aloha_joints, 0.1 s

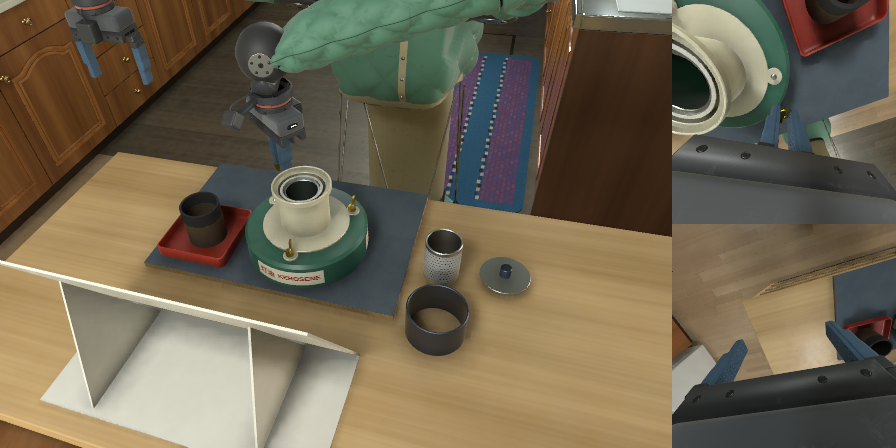R joints 124 66 -105 114 -71 99 -132, 653 -387 225, 0 0 -100, 0 100 0, 110. L joints 119 23 -113 104 -66 74 38, 709 -37 118, 0 0 -100, -57 -82 0, 12. Torso joints 514. Camera 1367 336 663, -67 -29 -68, -34 94 -6
[2.084, 0.397, -1.969, 1.823, -1.149, 1.290, 0.661, 0.11, 2.169, 1.152, -1.840, 1.988, -1.246, 1.728, -2.312, 1.00, 0.514]

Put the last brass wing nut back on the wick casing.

[2.129, 0.373, -2.025, 1.800, -1.101, 1.253, 1.053, 0.00, 2.170, 1.152, -1.840, 1.987, -1.245, 1.729, -2.313, 1.00, 0.514]
